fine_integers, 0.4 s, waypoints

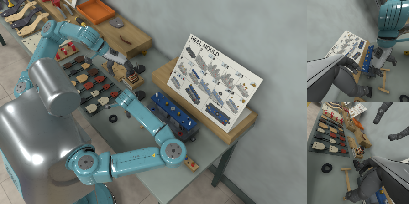R 438 -45 144, -1 -1 -100, 71 71 -1, 67, tips 15 7 125, 24 88 126, 6 88 125. L 467 48 290, 1 -1 -100, -76 65 -1, 50, tips 15 -14 125, 24 -79 126, 6 -79 126. Base. Camera 2 -719 1176, 41 48 -78, 75 -66 -1
43808,-4533,14369,-12054,-28998,199,6654,1516,651,12472,2374,8808,12563,628,8802,12542,46704,4817,28964,-13182,28468,-134,4979,1527,-1434,12473,2401,-7928,12556,630,-7899,12557,0,0,0

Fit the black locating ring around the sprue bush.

40732,2705,8511,-12058,-29023,108,6686,1531,621,12472,2355,8757,12563,627,8833,12516,44126,8423,29401,-13188,28525,-21,4982,1535,-1453,12472,2396,-7871,12554,625,-7855,12553,8,25,0
